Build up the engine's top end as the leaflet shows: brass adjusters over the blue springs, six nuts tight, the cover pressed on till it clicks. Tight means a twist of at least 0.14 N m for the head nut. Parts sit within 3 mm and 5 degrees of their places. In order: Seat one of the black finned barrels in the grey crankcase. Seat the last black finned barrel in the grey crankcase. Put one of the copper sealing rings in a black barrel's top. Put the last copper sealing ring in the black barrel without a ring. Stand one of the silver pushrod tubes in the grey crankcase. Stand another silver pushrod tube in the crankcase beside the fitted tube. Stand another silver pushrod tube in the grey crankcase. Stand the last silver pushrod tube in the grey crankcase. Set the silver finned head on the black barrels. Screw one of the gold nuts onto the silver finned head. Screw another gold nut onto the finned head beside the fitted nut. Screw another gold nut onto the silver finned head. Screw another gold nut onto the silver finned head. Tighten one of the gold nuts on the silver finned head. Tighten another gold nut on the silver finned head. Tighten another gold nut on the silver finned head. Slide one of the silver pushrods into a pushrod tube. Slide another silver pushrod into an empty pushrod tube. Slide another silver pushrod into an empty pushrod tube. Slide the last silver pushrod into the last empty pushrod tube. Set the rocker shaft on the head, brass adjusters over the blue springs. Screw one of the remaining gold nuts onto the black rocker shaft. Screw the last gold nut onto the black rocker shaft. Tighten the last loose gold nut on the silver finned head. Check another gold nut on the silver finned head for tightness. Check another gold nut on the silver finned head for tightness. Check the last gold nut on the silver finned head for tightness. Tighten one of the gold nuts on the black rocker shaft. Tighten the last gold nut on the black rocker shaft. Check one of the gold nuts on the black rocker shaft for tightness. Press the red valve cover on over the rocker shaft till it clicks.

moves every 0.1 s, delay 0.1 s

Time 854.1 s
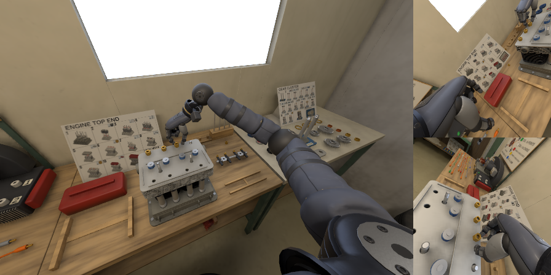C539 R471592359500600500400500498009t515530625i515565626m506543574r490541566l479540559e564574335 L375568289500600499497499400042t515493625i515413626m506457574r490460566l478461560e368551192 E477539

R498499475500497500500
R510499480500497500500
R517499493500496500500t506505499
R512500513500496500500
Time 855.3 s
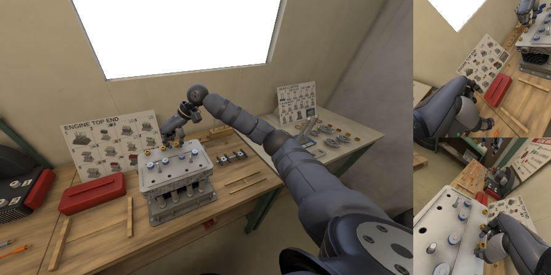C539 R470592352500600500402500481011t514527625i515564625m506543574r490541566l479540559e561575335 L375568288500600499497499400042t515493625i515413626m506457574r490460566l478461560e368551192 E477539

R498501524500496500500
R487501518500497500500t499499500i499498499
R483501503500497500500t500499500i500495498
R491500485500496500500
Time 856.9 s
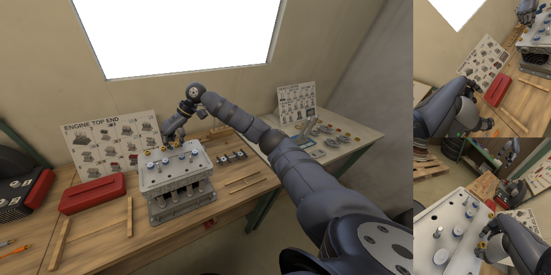C539 R471593352500600500409500458011t514528625i516564625m506543574r490541566l479540559e558574335 L375568288500600499497499400042t515493625i515413626m506457574r490460566l478461560e368551192 E477539

R493501523499496500500 L499501500
R490501512t499500500i499499500
R495501496t499496500i499498499
R500500491i499502500 L502499501
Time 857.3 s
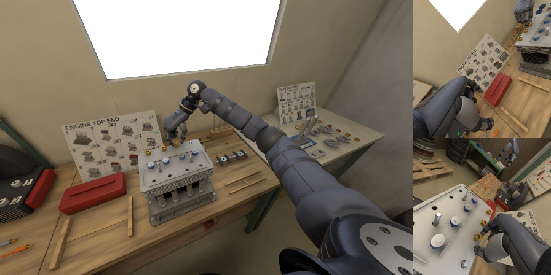C539 R471593358500600500411500454010t516530624i515566625m506543574r490541566l479540559e555573336 L375568288500600499497499400042t515493625i515413626m506457574r490460566l478461560e368551192 E477539

R502499495i500502500
hold
hold
hold
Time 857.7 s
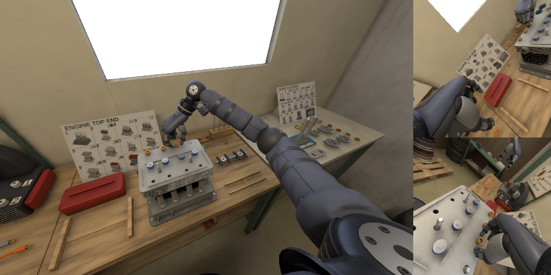C539 R471593356500600500411500454014t515526624i515567625m506543574r490541566l479540559e555573336 L375568288500600499497499400042t515493625i515413626m506457574r490460566l478461560e368551192 E477539

hold
hold
hold
hold
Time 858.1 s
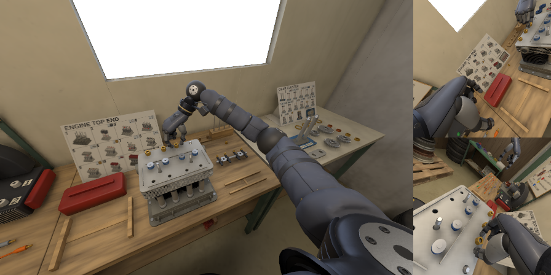C539 R471593356500600500411500454014t515526624i515567625m506543574r490541566l479540559e555573336 L375568288500600499497499400042t515493625i515413626m506457574r490460566l478461560e368551192 E477539

hold
R502489502500501500500
R505479505500504500500
R512480512500510500500
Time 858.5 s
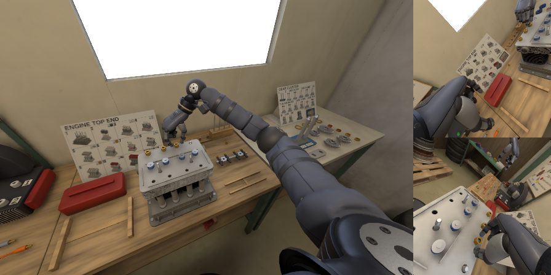C539 R471590356500600500411500455014t515526624i515567625m506543574r490541566l479540559e555572336 L375568288500600499497499400042t515493625i515413626m506457574r490460566l478461560e368551192 E477539

R518488520500516500500 L500500500
R521492524500519500500
R522493524500520500500
R521493523500519500500
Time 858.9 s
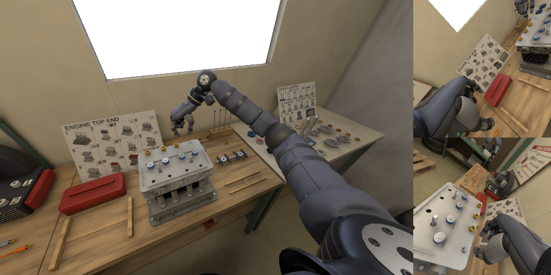C539 R479584365500600500402500478014t515526624i515567625m506543574r490541566l479540559e561569336 L375568288500600499497499400042t515493625i515413626m506457574r490460566l478461560e368551192 E477539

R521493523500519500500i499501500e521493497
R521494524501519500500
R521495524501519500500i500501500
R521497523500519500500
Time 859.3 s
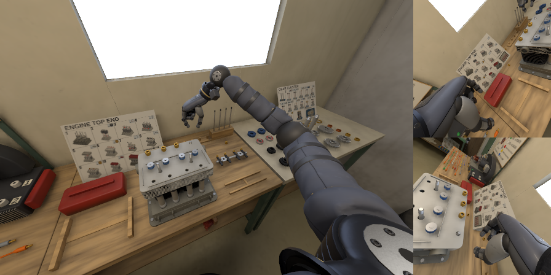C539 R488582375500600500400500506015t515526624i515568625m506543574r490541566l479540559e570567335 L375568288500600499497499400042t515493625i515413626m506457574r490460566l478461560e368551192 E477539

R522497524500519500500t500499500i500501500
R522498524500519500500
R521498524500519500500
R521499524500519500500
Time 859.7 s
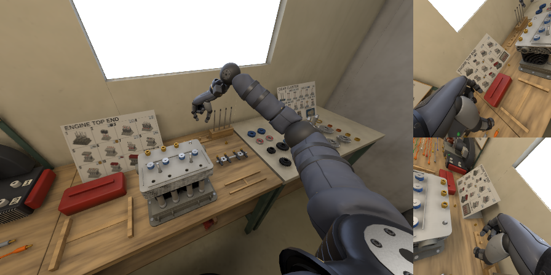C539 R497581385499600500406500535016t515525624i515569625m506543574r490541566l479540559e575566334 L375568288500600499497499400042t515493625i515413626m506457574r490460566l478461560e368551192 E477539

R521500523500519499500
R521501523501520499500
R521502523501520500500
R521506523500519500500
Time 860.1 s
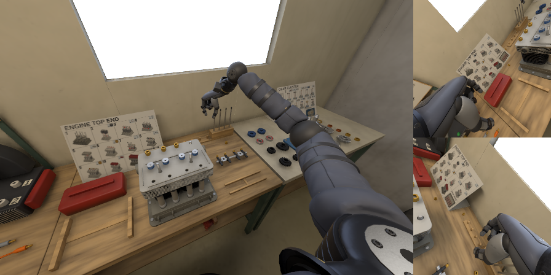C539 R506581396500600500420500561016t515525624i515569625m506543574r490541566l479540559e579565333 L375568288500600499497499400042t515493625i515413626m506457574r490460566l478461560e368551192 E477539

R521510523500519500500
R520515523501519500500
R519520522501519500500i500501500
R518529520500519499500e504507497
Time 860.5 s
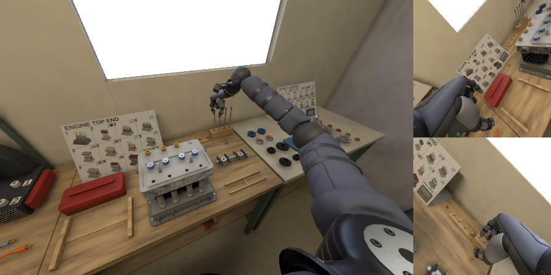C539 R515586406499600500441500581016t515525624i515569625m506543574r490541566l479540559e581565332 L375568288500600499497499400042t515493625i515413626m506457574r490460566l478461560e368551192 E477539

R518537520500519499500e502509498
R518543520500519500500e501514497
R517548519500519500500t501499500e499515497
R516550518501518500500
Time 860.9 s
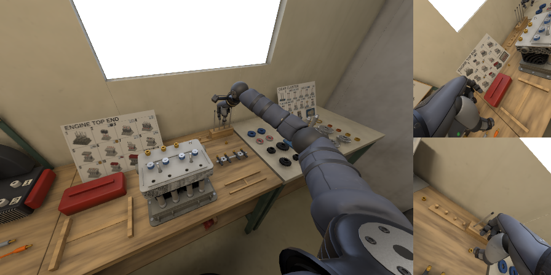C539 R523602414500600499466501594016t515525624i515569625m506543574r490541566l479540559e581569331 L375568288500600499497499400042t515493625i515413626m506457574r490460566l478461560e368551192 E477539

R516549518501518500500t500499500
R516550518500519500500
R516549518500519500500
R515547517501517499500
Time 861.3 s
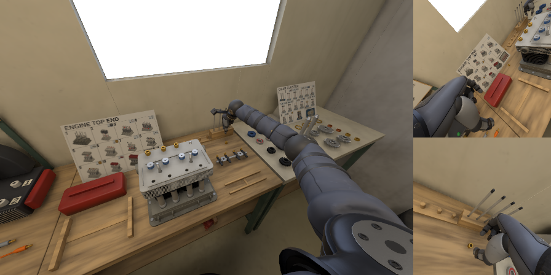C539 R530624422499600499493501600017t515524624i515569625m506543574r490541566l479540559e578577331 L375568288500600499497499400042t515493625i515413626m506457574r490460566l478461560e368551192 E477539

R512542515501514499500
R507533509501509500500
R503524503
R501513500
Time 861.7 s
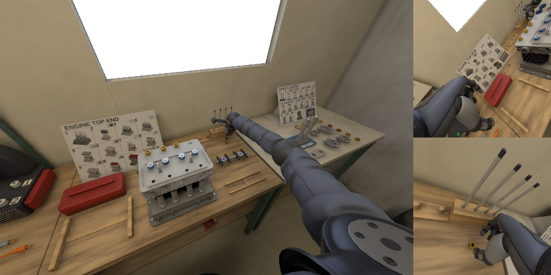C539 R535641427500600500511500599017t515524624i515569625m506543574r490541566l479540559e569583331 L375568288500600499497499400042t515493625i515413626m506457574r490460566l478461560e368551192 E477539

hold
R499500500500500500500
hold
hold
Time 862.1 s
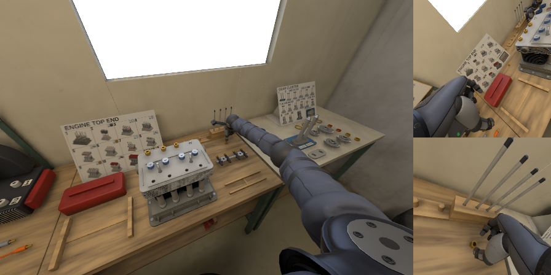C539 R535643428500600500511500599017t515524624i515569625m506543574r490541566l479540559e568584331 L375568288500600499497499400042t515493625i515413626m506457574r490460566l478461560e368551192 E477539

hold
hold
R501505500500506500500
R501510500500512500500
R500513499500512499500
